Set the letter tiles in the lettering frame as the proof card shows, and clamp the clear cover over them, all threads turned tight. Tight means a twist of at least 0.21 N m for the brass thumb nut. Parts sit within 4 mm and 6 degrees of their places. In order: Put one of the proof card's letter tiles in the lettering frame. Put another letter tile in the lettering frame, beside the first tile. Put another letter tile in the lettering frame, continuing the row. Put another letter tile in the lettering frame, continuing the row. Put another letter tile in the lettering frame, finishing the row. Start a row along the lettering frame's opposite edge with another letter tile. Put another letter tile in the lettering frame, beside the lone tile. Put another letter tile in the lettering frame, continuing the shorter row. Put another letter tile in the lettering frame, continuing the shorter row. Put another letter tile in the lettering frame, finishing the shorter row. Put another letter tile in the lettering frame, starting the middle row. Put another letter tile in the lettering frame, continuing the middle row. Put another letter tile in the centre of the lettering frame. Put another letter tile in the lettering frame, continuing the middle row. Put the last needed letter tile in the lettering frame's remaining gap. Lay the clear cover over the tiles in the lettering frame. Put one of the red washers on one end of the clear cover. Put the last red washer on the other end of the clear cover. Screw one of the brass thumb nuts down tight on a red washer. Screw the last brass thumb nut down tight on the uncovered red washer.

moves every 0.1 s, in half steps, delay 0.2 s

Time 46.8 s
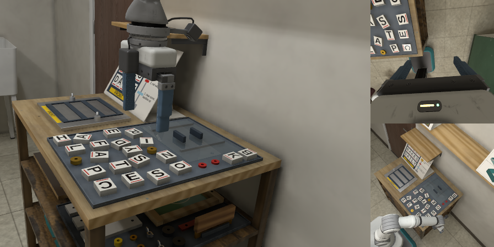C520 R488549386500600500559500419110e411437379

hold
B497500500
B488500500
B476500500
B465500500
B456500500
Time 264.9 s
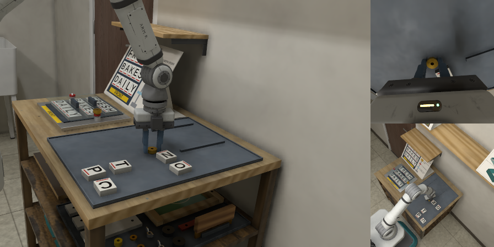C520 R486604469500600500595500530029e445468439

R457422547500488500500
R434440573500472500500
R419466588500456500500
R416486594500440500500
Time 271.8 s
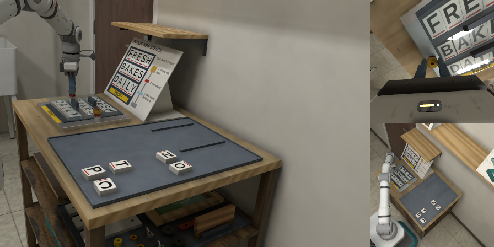C520 R392595573500600500512500401029e389500488

R500502500502618501500
R500502500503614500500
R500502500501594498500
R500502500500566500500
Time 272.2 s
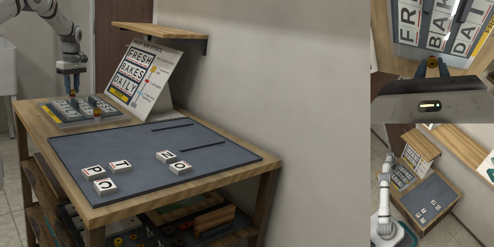C520 R392595573500600500434500425029e389500488

R502502501500536500500
hold
hold
hold
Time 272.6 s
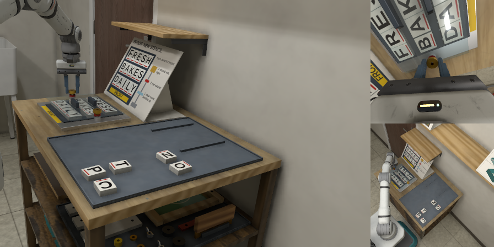C520 R392595573500600500406500466029e389500488

R502502501500498500510
R502502501500498500509
hold
hold
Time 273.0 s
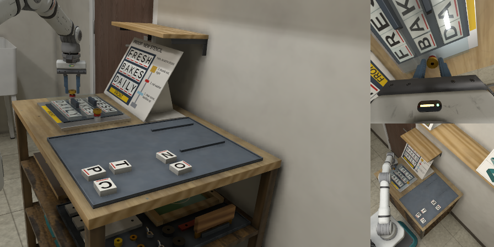C520 R393595573500600500406500467037e389500488

R498498499500484500500
R497498500500458500500
R499496502500428500500
R500498500500402500500
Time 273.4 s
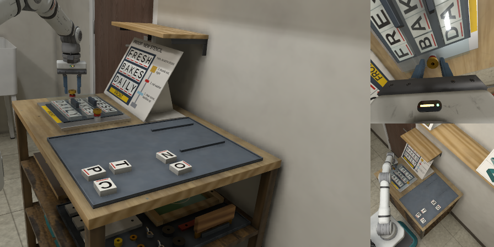C520 R393595573500600500409500459038e389500488

R500500500500388500500
R500500500500384500500
R500498500501382498500
R500500500500382500500
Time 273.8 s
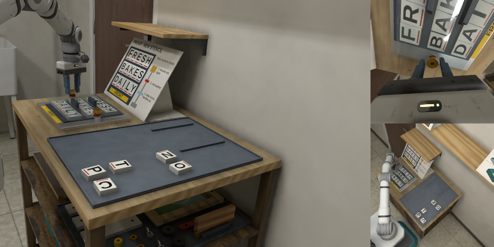C520 R392595574500600500456500410038e389500488

R498500499500382500500
R500500500500382500500
R500498500500382500500
R500498500498382499500
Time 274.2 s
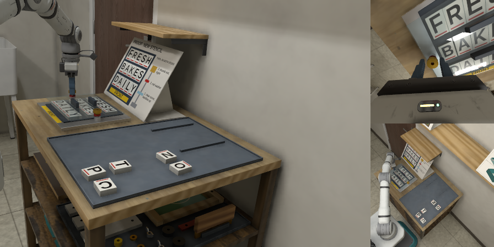C520 R392595574500600500538500407038e389500488

R500500500498382499500
R498500499500380500500
R501500498500380500500
R501500498500382500500
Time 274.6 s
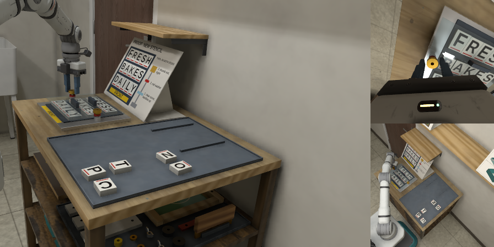C520 R392595574500600500594500466038e388500488

R500500500500382500500
R500500500500382500500
R500498500500382500500
R500500500500382500500
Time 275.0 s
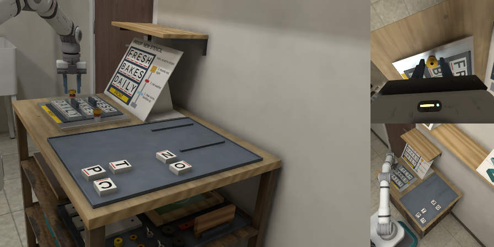C520 R392595573500600500587500549038e389500488

R500500500500382500500
R500500500501382498500
R500498500501382498500
R498498499500382500500
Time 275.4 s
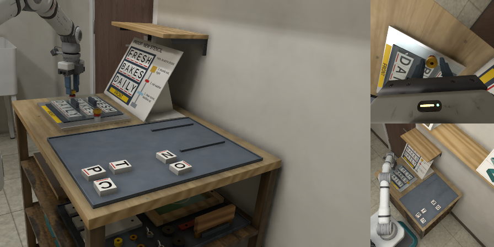C520 R393595574500600500522500598038e389500488

R498500499500382500500
R500500500500382500500
R500500500500396500500
R500500500500420500500
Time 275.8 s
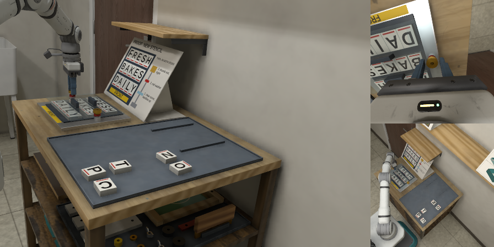C520 R392595573500600500442500581038e389500488

R500500500500450500500
R500498500500478500500
R500498500500494500480
hold
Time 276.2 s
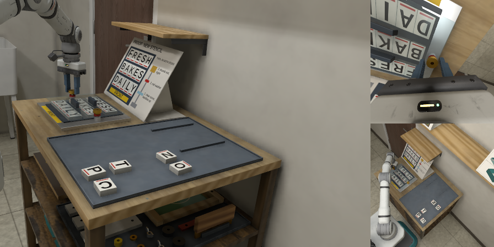C520 R392595574500600500410500543038e389500488

hold
hold
hold
hold
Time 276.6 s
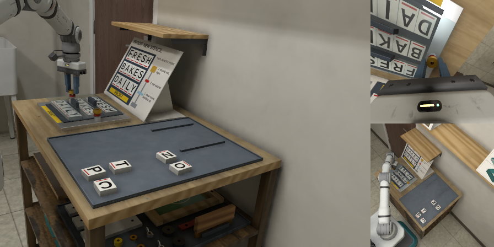C520 R392595574500600500410500543029e389500488

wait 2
R500500500500528500500
R500500500500560500500
R500500500500590500500
R500500500500606500500
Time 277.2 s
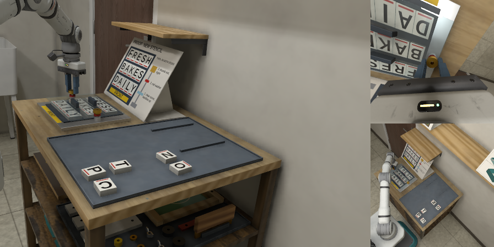C520 R392595574500600500416500554029e389500488

R500500500500616500500
R500500500500618500500
R500500500500618500500
R499500502500618500500
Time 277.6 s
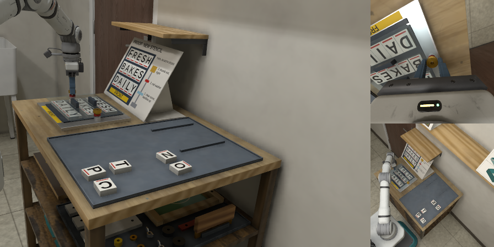C520 R393595573500600500476500597029e389500488

R499500502500618500500
R499500502500618500500
R499500502500620500500
R499500502500620500500
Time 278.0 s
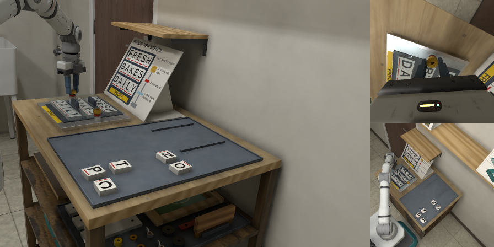C520 R393595573500600500556500583029e389500488

R499500502502618501500
R500500503503618500500
R500500503500618500500
R500500503500618500500
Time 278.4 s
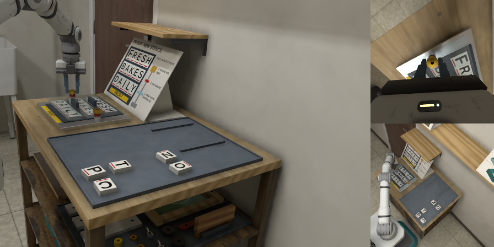C520 R392595573500600500599500513029e389500488

R500500503500618500500
R500500503503618500500
R502500501501618498500
R502500501501618498500
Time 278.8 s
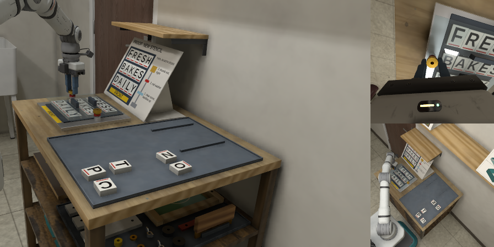C520 R392595573500600499576500435029e388500488

R502500501500618500500
R502500501500620500500
R502500501502620501500
R502500501501618498500
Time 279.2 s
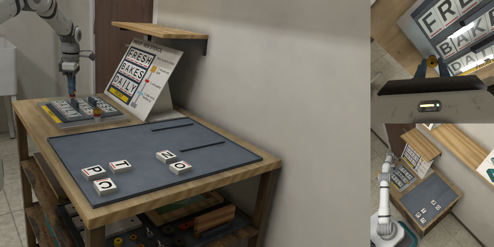C520 R392595573500600500502500400029e388500488

R503500500501618498500
R503500500500614500500
R503500500500592500500
R501500498501566498500
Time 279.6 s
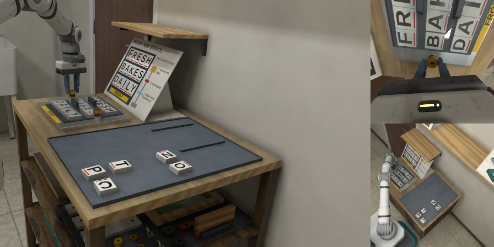C520 R392595573500600500427500432029e388500488

R501500498501536498500
hold
hold
hold
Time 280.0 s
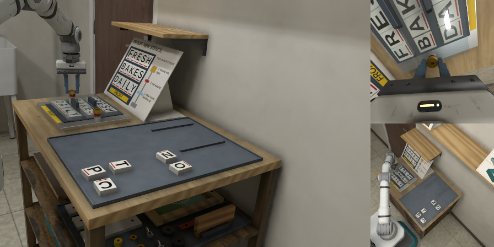C520 R392595574500600500406500467029e388500488

R501500498500500500510
R501500498500500500509
hold
hold
R499500502500484500500
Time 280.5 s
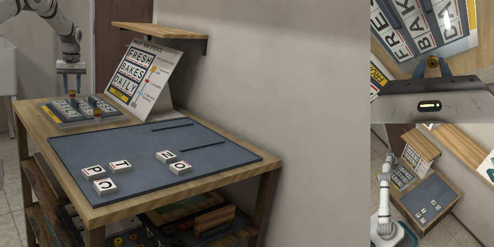C520 R393595573500600500406500467038e389500488

R500500500500456500500
R500500500498426499500
R500498500498402499500
R498500499500388500500
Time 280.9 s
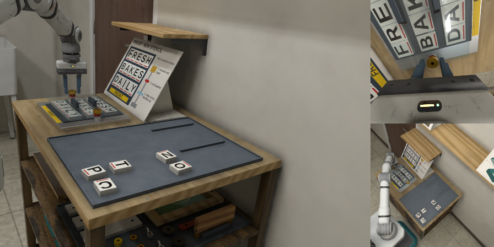C520 R393595573500600500414500449038e389500488

R500500500500382500500
R500500500500382500500
R500500500500382500500
R498500499500382500500
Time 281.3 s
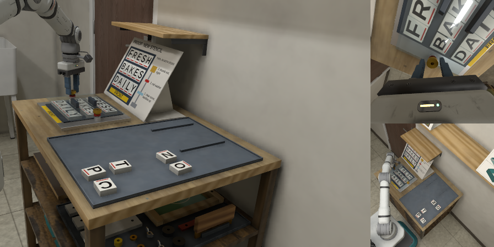C520 R393595574500600500476500403038e388500488

R500498500500382500500
R500498500500382500500
R500500500498382499500
R500500500498382499500
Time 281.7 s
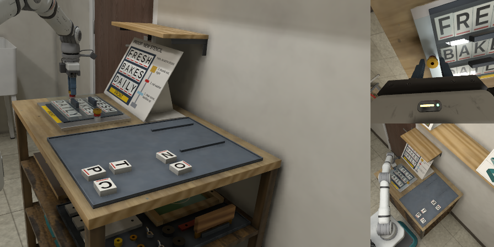C520 R392595574500600501556500417038e388500488

R498500499500382500500
R500500500500382500500
R501498498500382500500
R500500500500382500500
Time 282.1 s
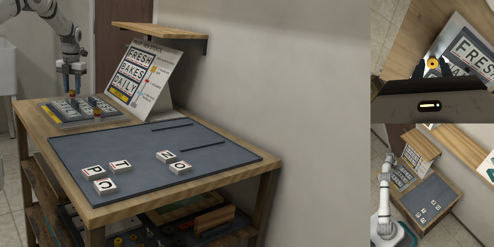C520 R392595573500600500599500487038e388500488

R500500500500382500500
R500500500498382499500
R500498500498382499500
R498500499500382500500
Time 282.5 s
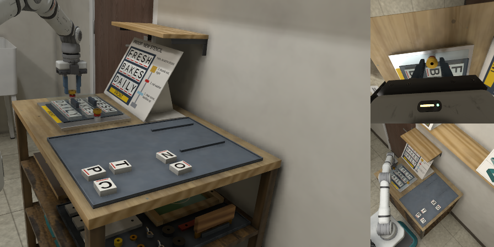C520 R392595574500600500576500565038e389500488

R500500500500382500500
R500500500500382500500
R500500500500382500500
R500498500500382500500
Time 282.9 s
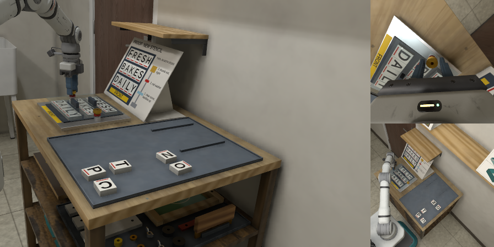C520 R392595573500600500502500600038e389500488

R500498500500382500500
R500500500500394500500
R500500500500420500500
R500498500500450500500
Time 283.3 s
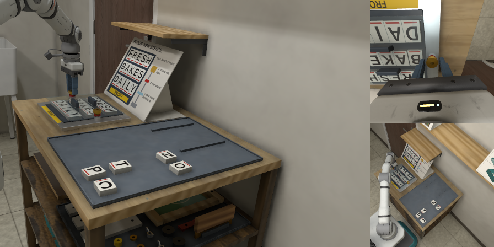C520 R392595574500600500427500568038e388500488

hold
R500500500502494501480
hold
hold
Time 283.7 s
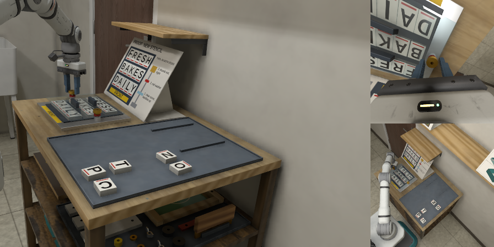C520 R392595574500600500410500543038e388500488

hold
hold
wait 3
R498500499500528500500
R498500499500560500500
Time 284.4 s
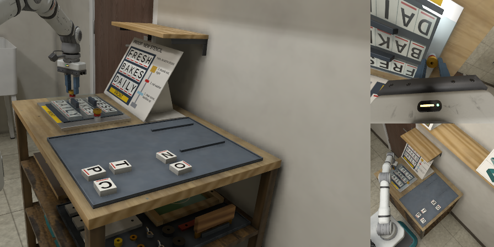C520 R392595574500600500410500543029e389500488

R498500499500590500500
R498500499500606500500
R498500499500616500500
R498500499500618500500
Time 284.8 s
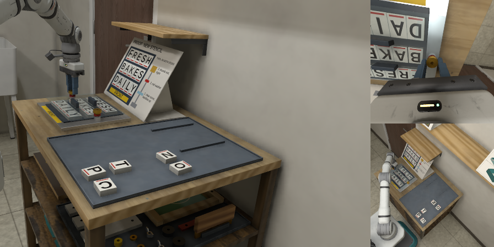C520 R393595574500600500431500572029e389500488

R497500500500618500500
R497500500500618500500
R499500502502618501500
R499500502502618501500
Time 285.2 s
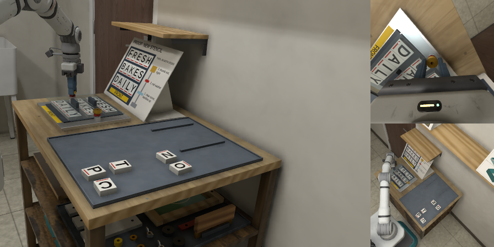C520 R393595573500600500507500600029e388500488

R499500502502618501500
R499500502500618500500
R499500502502620501500
R500500503502620501500
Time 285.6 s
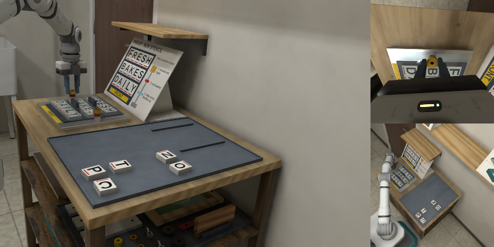C520 R393595573500600500579500561029e389500488

R500500503502618501500
R500500503500618500500
R500500503500618500500
R500500503500618500500
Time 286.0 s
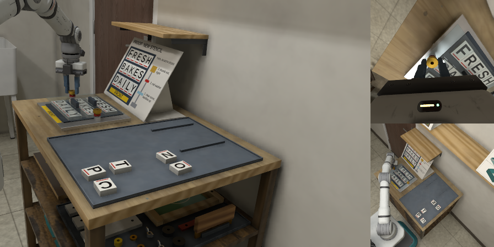C520 R392596573500600500598500482029e388500488

R503500503501618498500
R503500503501618498500
R503500503501618498500
R503500503500620500500
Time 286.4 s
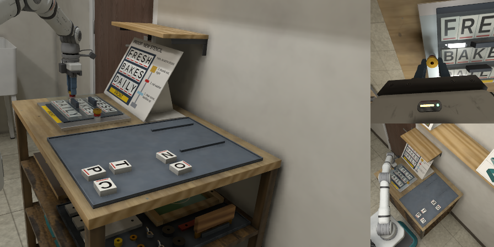C520 R392596573500600500552500414029e388500488

R502500501501620498500
R503500500501618498500
R503500500501618498500
R503500500502614501500
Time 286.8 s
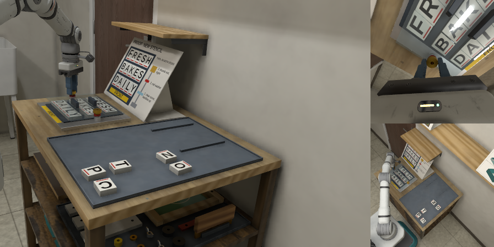C520 R392596573500600500470500405029e388500488

R503500500502592501500
R501500498500566500500
R501500498498536499500
hold
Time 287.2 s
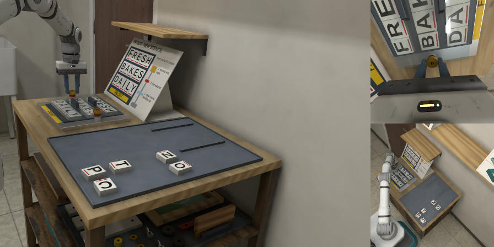C520 R392596574499600500412500452029e389500488

hold
hold
R501500498500500500510
R501500498500500500509
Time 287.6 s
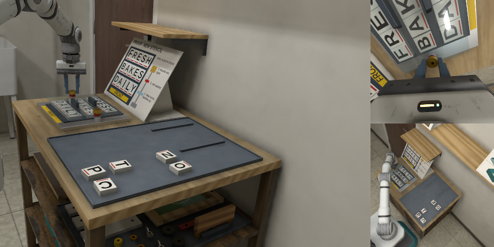C520 R392596574500600500406500467029e389500488

hold
hold
R500498500501484498500
R500500500500458500500
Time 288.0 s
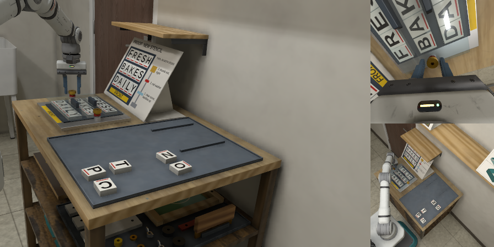C520 R392596573500600500406500467038e389500488

R500500500500428500500
R500500500500402500500
R500498500500388500500
R498498499500382500500
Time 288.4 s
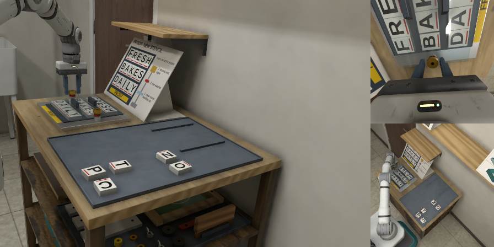C520 R393596574500600500424500435038e389500488

R500500500500382500500
R500500500500382500500
R500500500500382500500
R500500500498382499500
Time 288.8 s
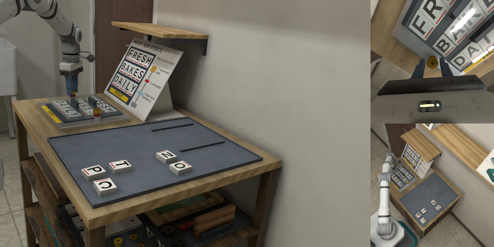C520 R392596574500600500497500400038e389500488

R500500500498382499500
R498500499500382500500
R498498499500382500500
R500498500500382500500
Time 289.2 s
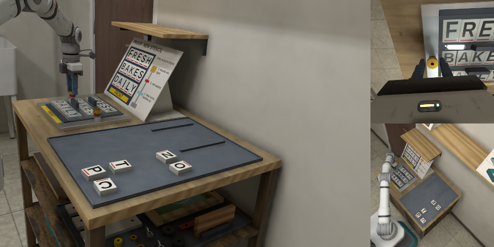C520 R392596574500600500572500431038e388501488

R500500500500380500500
R500500500500382500500
R500498500500382500500
R500498500500382500500
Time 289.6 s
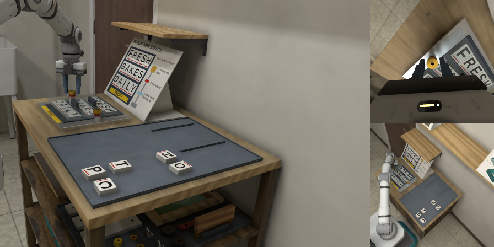C520 R392596573500600500600500508038e389500488

R501502498500382500500
R501500498500382500500
R500500500501382498500
R500498500501382498500
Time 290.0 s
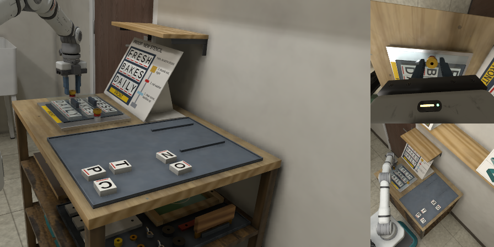C520 R392596573500600500560500580038e389500488

R498500499498382499500
R500498500498382499500
R500500500500382500500
R500500500500382500500
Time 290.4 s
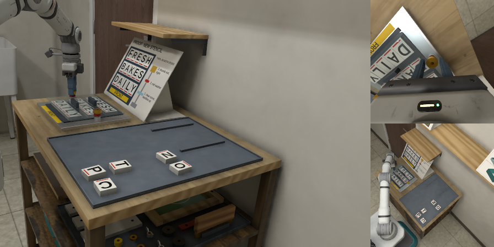C520 R392596573500600500481500598038e389500488

R500500500500396500500
R500500500500420500500
R500500500500450500500
R500498500500478500500
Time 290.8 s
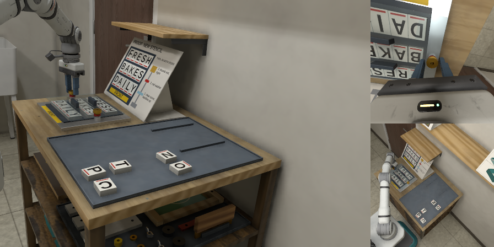C520 R392596574500600500418500557038e388500488

R498500499500494500480
hold
hold
hold
